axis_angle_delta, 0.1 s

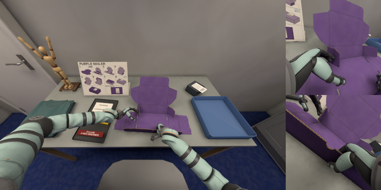R 356 -99 14, -3 17 -98, 100 -9 -5, 0, tips 13 32 103, 17 42 104, 5 43 103. L 459 53 64, -18 -80 -58, -98 10 17, 66, tips 13 0 104, 18 -79 105, 3 -79 105. Base. Head 0 45. Camera 97 1 685, 67 0 -74, 0 -100 0

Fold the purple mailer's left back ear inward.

right position: -0.1 0.0 -0.6; rotation: 0.31 0.92 -0.26 0.3; thumb: 0.2 2.1 -1.0; index: -0.1 -1.5 -0.9; middle: 0.0 -0.6 -0.2
left position: 0.5 -1.7 0.0; rotation: 0.02 0.02 -1.00 3.0; gripper: 6.6; thumb: 0.0 0.0 0.0; index: 0.0 0.1 0.0; middle: 0.0 0.0 0.0
base: 0.0 0.0 0.0
head: -0.1 0.1
